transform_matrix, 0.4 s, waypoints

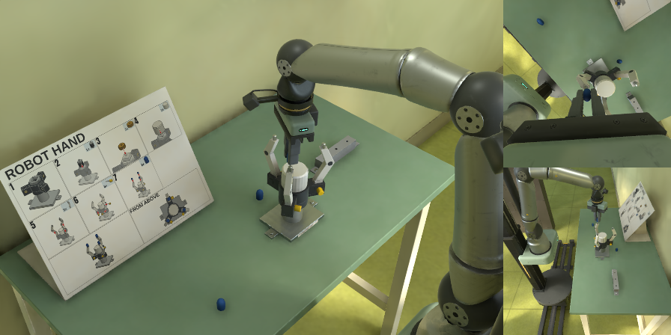R 470 2 244, 0 0 -100, 86 -50 0, 13. Base. Camera -166 775 1073, 53 -54 -65, -72 -70 0
matrix: 0.502 0.865 0.004 0.470 0.865 -0.502 0.005 0.002 0.006 0.001 -1.000 0.244; gripper: 0.013
base: 0.000 0.000 0.000

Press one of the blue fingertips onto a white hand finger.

matrix: 0.499 0.866 0.004 0.470 0.866 -0.499 0.005 0.002 0.007 0.001 -1.000 0.243; gripper: 0.000
base: 0.000 0.001 0.000
